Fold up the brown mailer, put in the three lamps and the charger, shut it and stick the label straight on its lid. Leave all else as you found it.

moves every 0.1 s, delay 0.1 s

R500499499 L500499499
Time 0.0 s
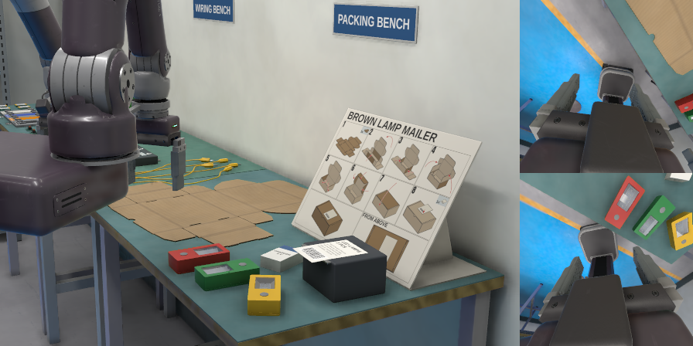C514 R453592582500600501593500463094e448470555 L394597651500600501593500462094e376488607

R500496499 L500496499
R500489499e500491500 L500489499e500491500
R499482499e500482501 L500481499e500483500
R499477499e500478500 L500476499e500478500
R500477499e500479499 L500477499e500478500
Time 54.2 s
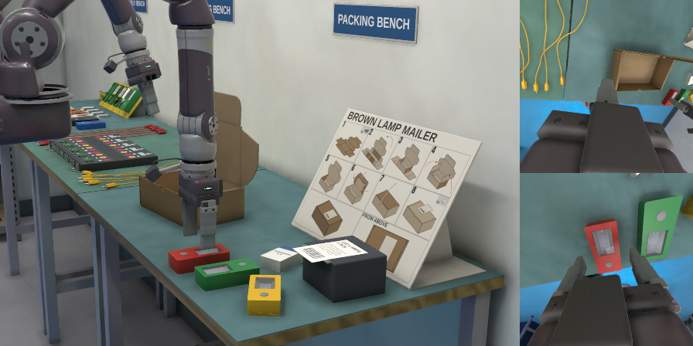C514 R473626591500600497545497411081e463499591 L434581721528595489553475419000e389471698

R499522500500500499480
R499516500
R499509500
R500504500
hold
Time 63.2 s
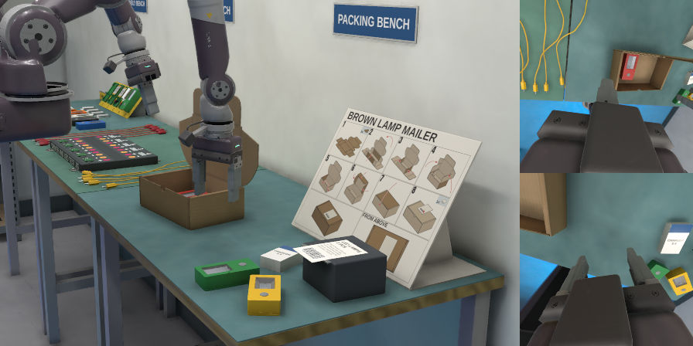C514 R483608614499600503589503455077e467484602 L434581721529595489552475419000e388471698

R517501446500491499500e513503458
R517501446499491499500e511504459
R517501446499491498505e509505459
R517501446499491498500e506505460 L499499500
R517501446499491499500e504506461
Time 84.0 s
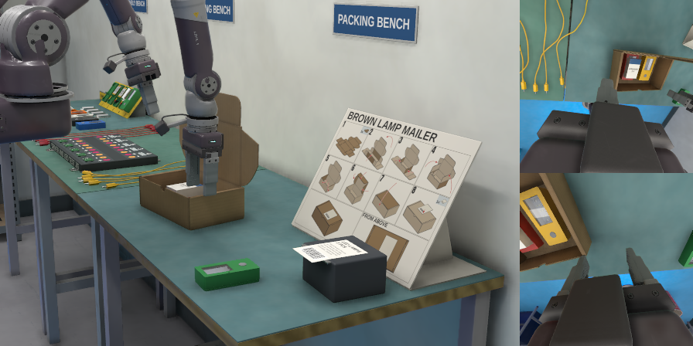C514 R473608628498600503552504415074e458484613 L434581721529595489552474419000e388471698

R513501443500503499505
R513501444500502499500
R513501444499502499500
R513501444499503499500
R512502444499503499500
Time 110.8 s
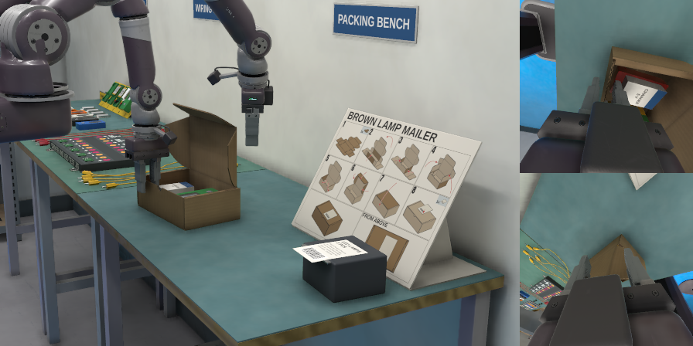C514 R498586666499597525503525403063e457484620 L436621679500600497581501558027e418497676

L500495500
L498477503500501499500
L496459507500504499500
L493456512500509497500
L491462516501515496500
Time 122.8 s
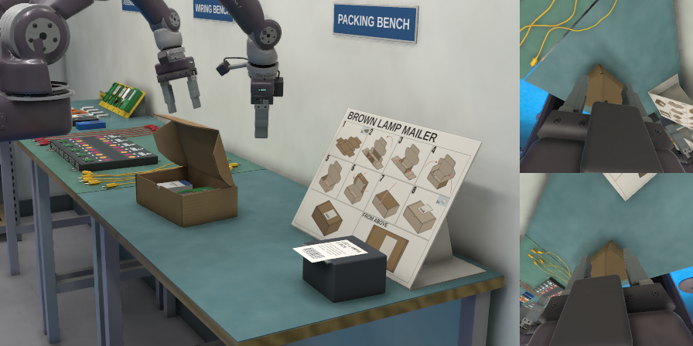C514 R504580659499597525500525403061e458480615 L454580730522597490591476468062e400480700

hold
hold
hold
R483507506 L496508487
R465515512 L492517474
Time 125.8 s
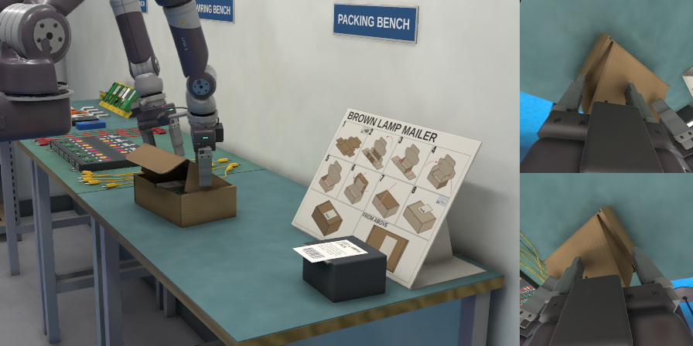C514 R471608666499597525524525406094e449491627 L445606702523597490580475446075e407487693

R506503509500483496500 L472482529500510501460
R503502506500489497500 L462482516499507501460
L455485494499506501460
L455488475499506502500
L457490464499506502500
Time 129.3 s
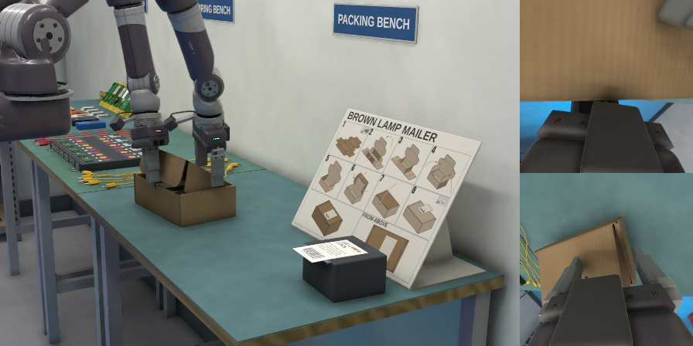C514 R473609669499597525542524412094e449493628 L441613668511597478558476422000e415491676

R499500499 L501499501
L503499502
R498501499 L503500502
R498502498499501500500 L501502501
hold
R498501499
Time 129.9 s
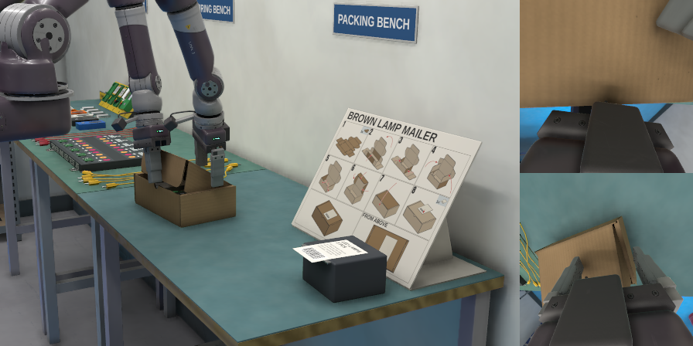C514 R473609669499597525541524412094e449493628 L442614669511597478558476422000e415492676

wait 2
R498503499
R497505498
R496507498
R497507498499499499500 L498499499
R498506498499498499500 L495498497
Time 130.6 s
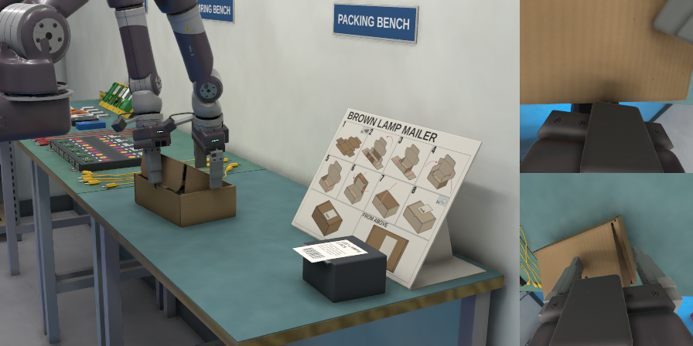C514 R473611669499597525541524412094e449495629 L442614669511597478558476422000e415492676

R498506498500497499500 L492495496
R497508498500496498500 L489488497
R496510497499496498500 L488483500
R496512497499496498500 L491487501
R496513497500495499500
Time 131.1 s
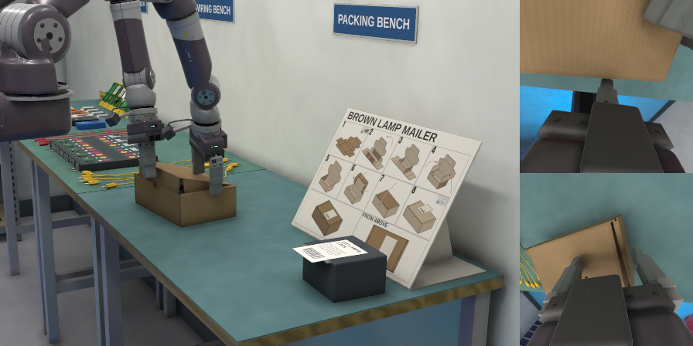C514 R472615668499597525546523414094e449498629 L437609669512597479558476422000e411486675

R497512498500495499500
R499511499500495498500
hold
R499505499
hold
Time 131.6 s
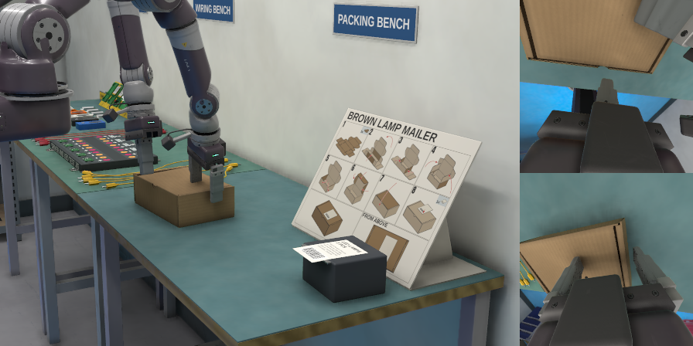C514 R471618668499596527552523418094e450502629 L437608668512597479558476422000e412486675

hold
R496494495496498499500 L495495509
R494482492494496499500 L490490518
R493473492495495499500 L487487522
R493473492496492499500 L487488519
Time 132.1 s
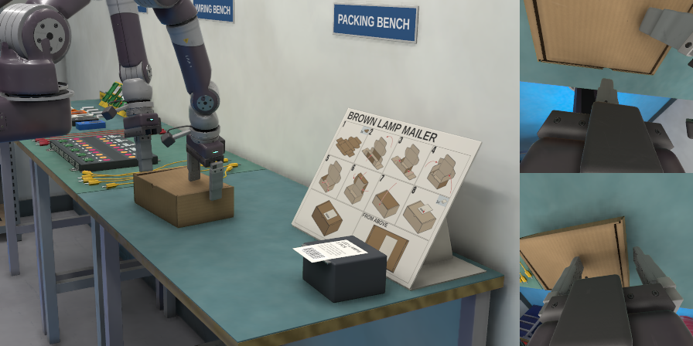C514 R470614666497597522556520419094e449495629 L435606674512597478558476422000e408483680

R495482494498475495500 L491492511
R498493497500457491500
R500499499501448490500
R500499499502446490500 L500500499
R499499499502446490500
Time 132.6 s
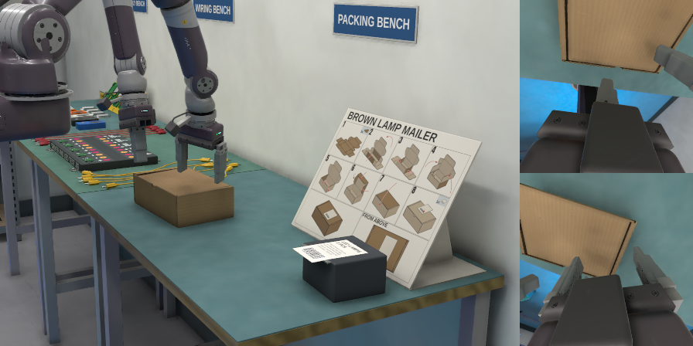C514 R469608665497598519595509470094e446492627 L432603678512597478558476422000e407481682

R499498499501449490468 L501499502
R500494496496466494500 L512499516498500497500
R502490493490485498460 L525499532495500495500
R504489491486495499471 L532499541494500494500
R506489489487497498479 L532499543495500494500
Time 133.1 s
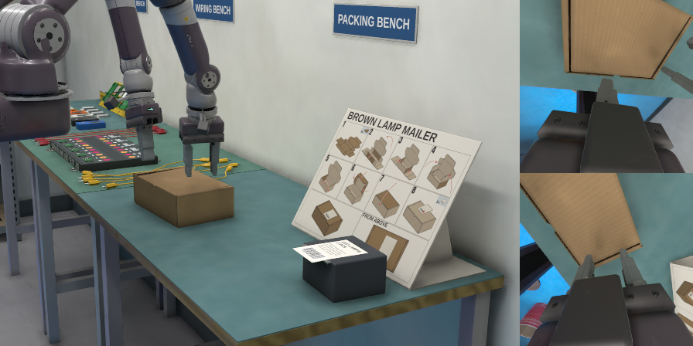C514 R469605663497600509595500532035e445490628 L439603687516595474556470423000e407486691

R512492479494498495500 L531498541495500494500
R518495469502497492500 L529497537495500494500
R523498463507496490500 L518498522
R525499461509496488500 L506499507
R526499460508497487500
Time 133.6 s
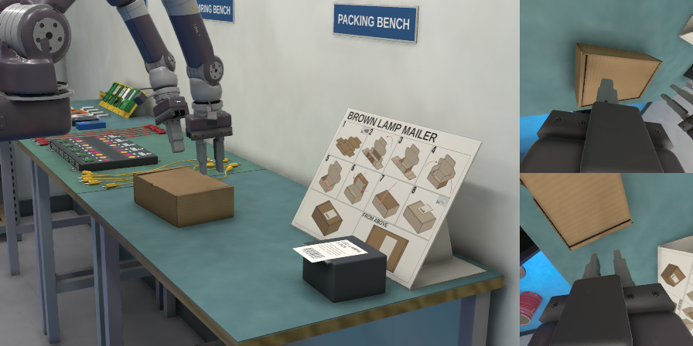C514 R479603649509599508592489538028e448485619 L452603705523591467553460426000e406494700

R525500461506497486500
R521500462504498487500e507500475
R517500462502499489500e506501477
R517500456501500490500e506501473
R515500450502501491500e508502468 Le501501500
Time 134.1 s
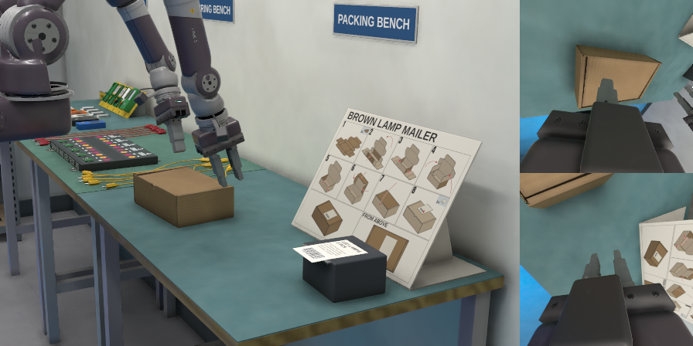C514 R490603629530594517585465540028e452484605 L453603705523591467553460426000e406494700

R512500448503501493500
R511501447503501493500
R512502447503501492500
R512501447503501492500
R512501447503501492500
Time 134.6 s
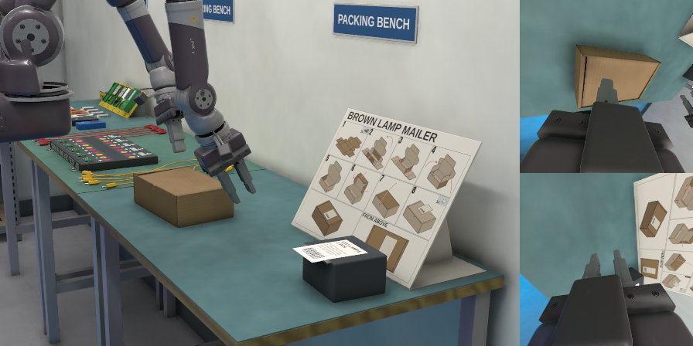C514 R497604602542588523580452537028e457486584 L453603704523591467553460426000e406494700

R512501447503502492500
R512502448502502492500
R514504449502502492500
R517508450502501492500 L499499500
R519512451502501492500
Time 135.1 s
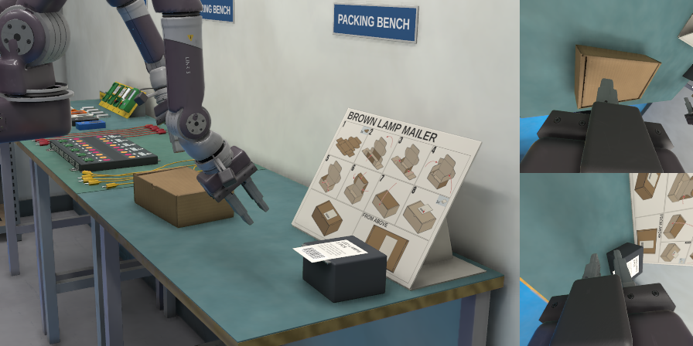C514 R504606575554579527573439533028e460493560 L453602704523591467553460426000e406494700

R521515454502501492500
R523518457502502492500
R518516467502502494500
R508508484
hold
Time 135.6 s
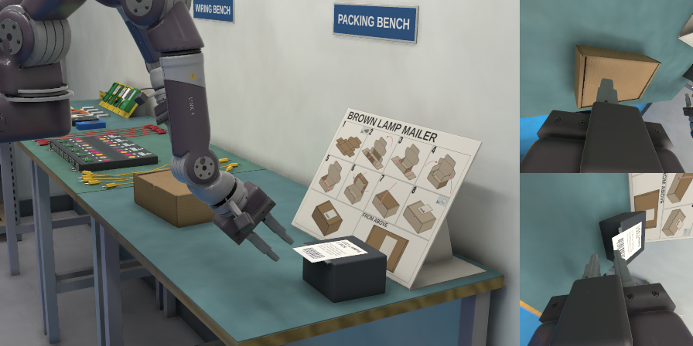C514 R515614554564571530565430529028e461507545 L453602704523592467553460426000e406494700

hold
hold
R499499500500500499500
R501499499
R508500501
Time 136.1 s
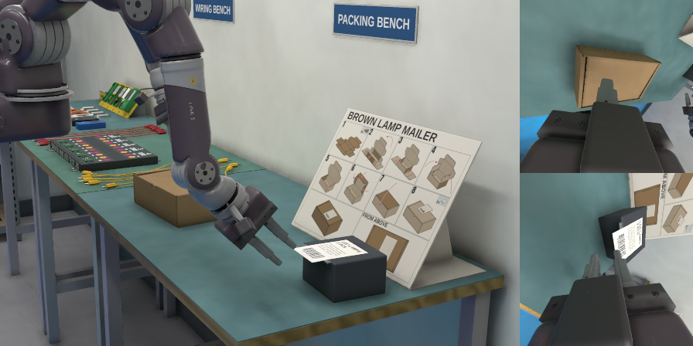C514 R515614554565571529565429529028e461507545 L453602704523592467553460426000e406494700

R516500503500499500500
R519500506
R518500507
R514497506
R508496505
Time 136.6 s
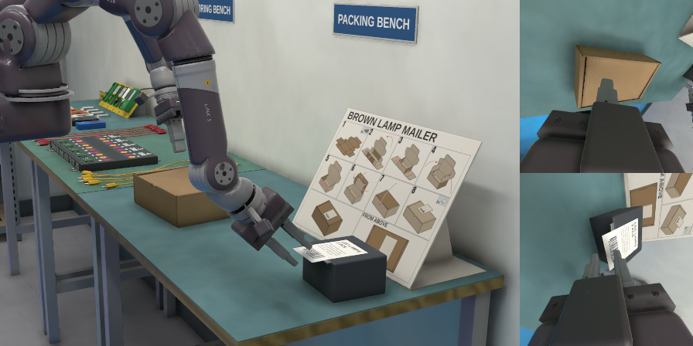C514 R524615556564571530564429529028e465509548 L453603704523592467553460426000e406494700

R504496502
hold
hold
R498499501500500500472
hold
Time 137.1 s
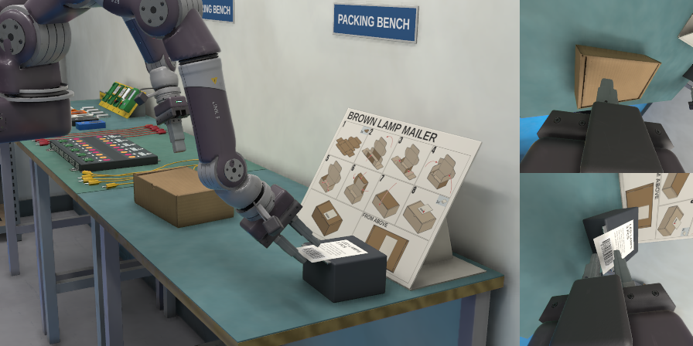C514 R525614557564571530565429529019e465509549 L453602704523592467553460426000e406494700

hold
hold
hold
hold
hold
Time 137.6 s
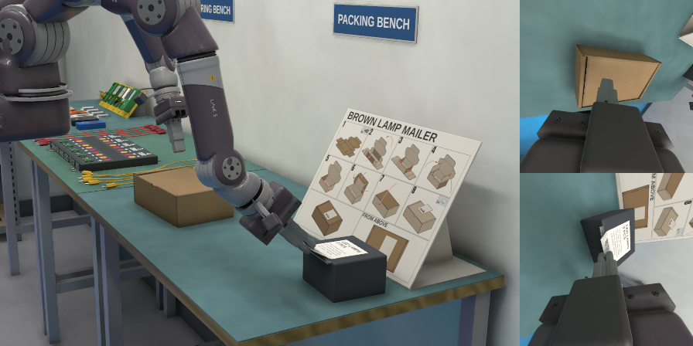C514 R525613557566569530563428529002e465508549 L452603705523591467553460426000e406494700

hold
R497501499
R495493498
R493477498499500502500
R490459499499499502500
R488450507 L497498500500500499500
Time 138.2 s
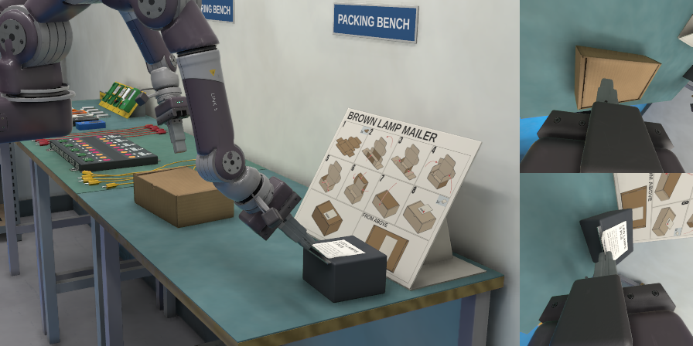C514 R525606557565570530563428529000e462498549 L453603704523592467553460426000e406494700

R483453518499498501500
R479465531500498500500 L499500501
R476479540500498500500
R474490545500498500500
R472496547501498500500
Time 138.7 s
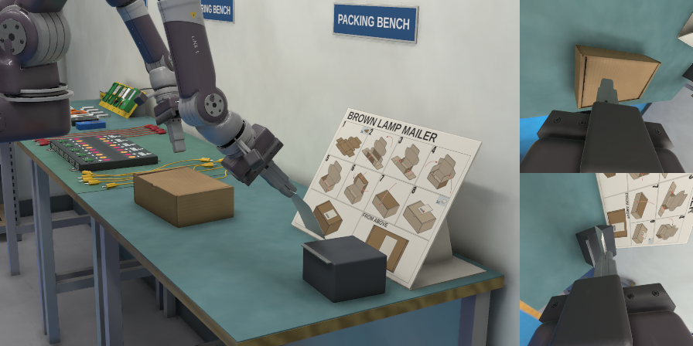C514 R515588570564571531563429532000e454482561 L453602704524591467553459426000e406494700

R471498548501498500500
R471499548500498501500
R472499547500498500500
R472500547501498500500
R472499547501498500500
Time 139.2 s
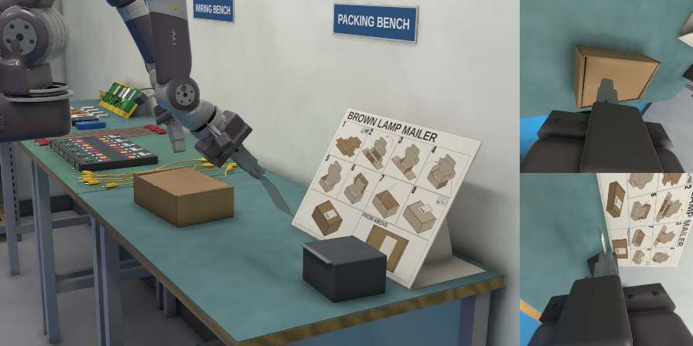C514 R500588596563571532562429533000e449479578 L453602704524591467553459426000e406494700

R472499547500497500500
R473500547
R473500547500498500500
R474500547501498500500
R474500547501498500500
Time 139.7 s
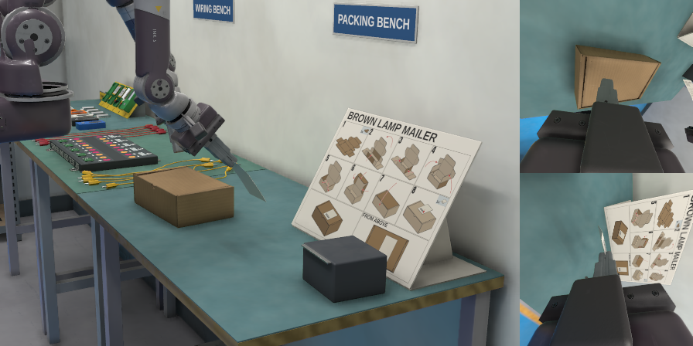C514 R486588621562571534561429535000e441479599 L453602704524591467553459426000e406494700

R475500547500498500500
R475500548500498500500
R475500548501498500500
R475501547501498500500
R476501548501498500500
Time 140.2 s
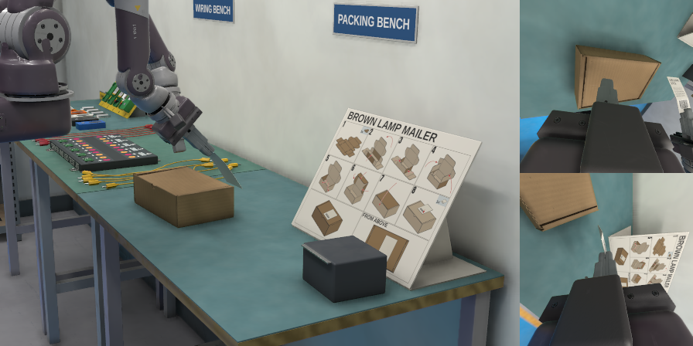C514 R473588646561570536560429536000e429480618 L453602705524591467553459426000e406494700

R476501548500497501500
R476500547
R476500547501498500500
R475500547501498500500
R477500544
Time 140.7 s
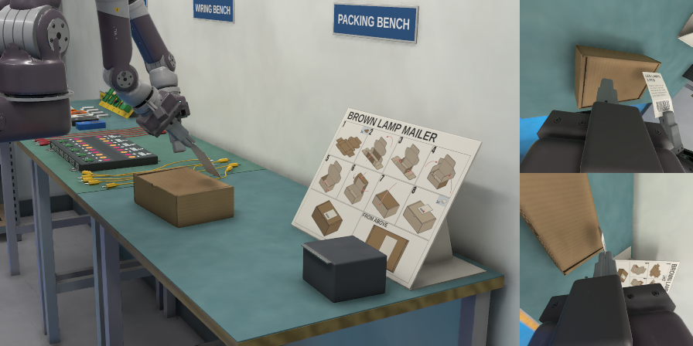C514 R460589672560570538559429538000e417483632 L453602705524591467553459426000e406494700

R485500528
R495500509500499500500
R500499499
hold
hold
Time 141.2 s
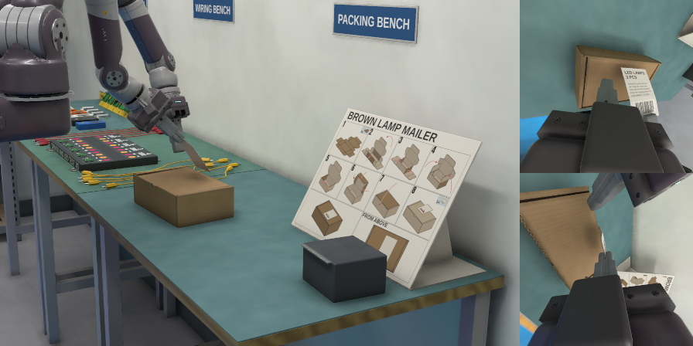C514 R455590682559571538559429539000e414484636 L453602705524591467553459426000e406494700

R500499499
R501499499
hold
hold
hold
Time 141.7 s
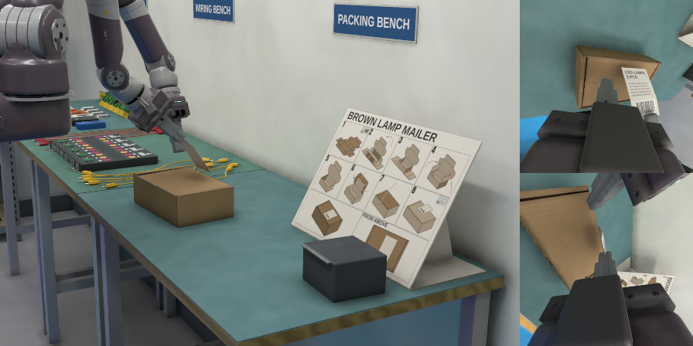C514 R455590682559571539559429539000e415484635 L453603705524591467553459426000e406494700

R502500491
R504502485
R505508489
R504513496
R498514496
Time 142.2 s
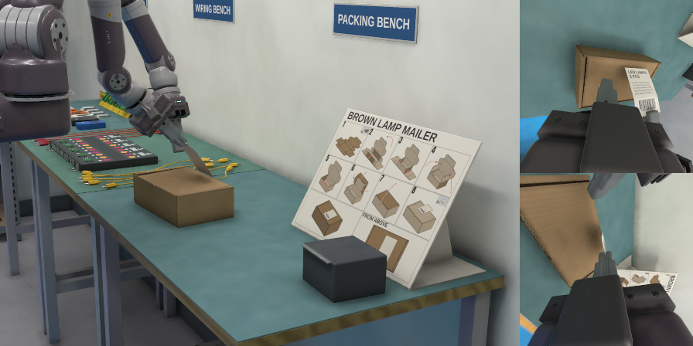C514 R457593678559571539559429539000e417487635 L453602705524591467553459426000e406494700

R491514493 L501500497
R487516490 L508501487500501500500
R486518490 L516503475500502500500
R488521491 L521504470500502500500
R491521493 L523505468500502500500
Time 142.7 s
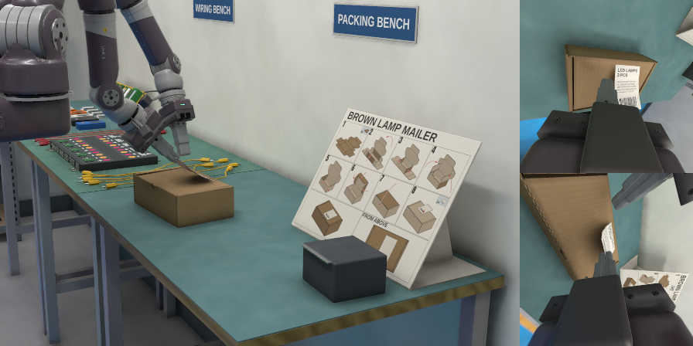C514 R451603675559571539559429539000e414494638 L458604696523591466552459425000e411496695

R494520495 L526508464
R496516497 L525513462
R497509498 L517516475
L507516491
R499500499 L500514499500500499500
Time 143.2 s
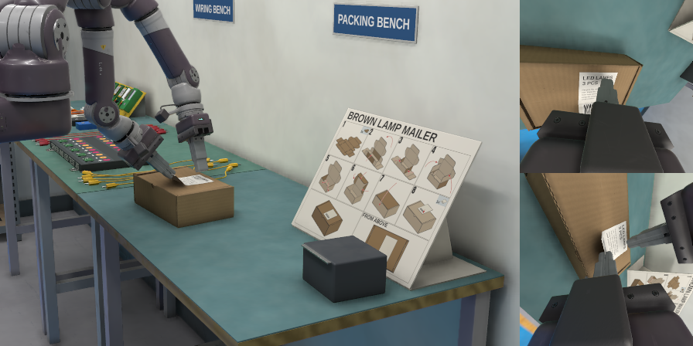C514 R450610673559571539559429539000e413501640 L469611683522591466551459424000e418503686

L498511500
R499499499 L499506500
R499499499500500500513
hold
hold
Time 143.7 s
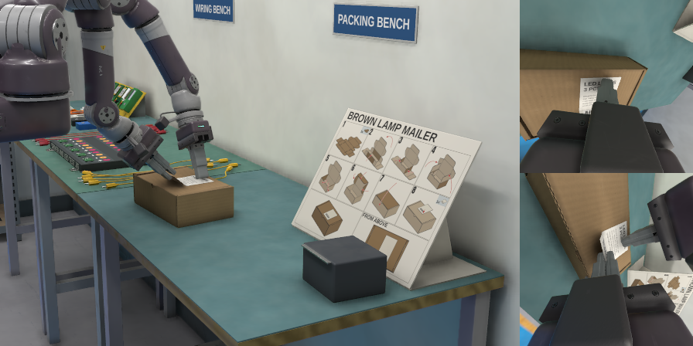C514 R450610673559570539559429539013e413501640 L469614683523591466550459424000e418506687

hold
hold
hold
hold
R493495495
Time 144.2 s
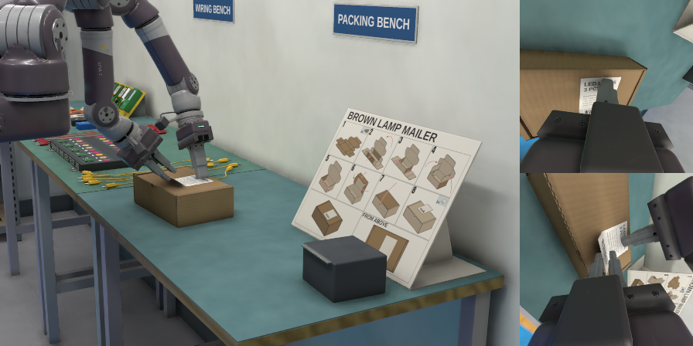C514 R450610673559571539559429539013e413501640 L469614683523591466550459424000e418506687

R488491489501500500507
R496485477
R509482467500500500515
R524483462 L498498498
R533486461500500500515 L495493497
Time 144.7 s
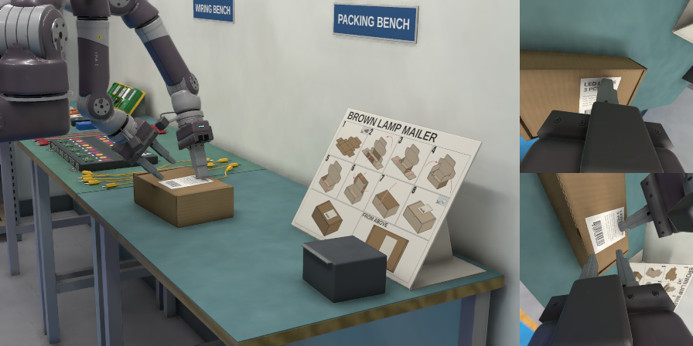C514 R452603661559571539559429539035e416493634 L469614683523591466550459424000e418506687

R537487461500500500500 L488494492
R537487461500500500515 L482497488
R536487461 L484503489
R536488461500501500514 L492507494
R537488462 L497506498
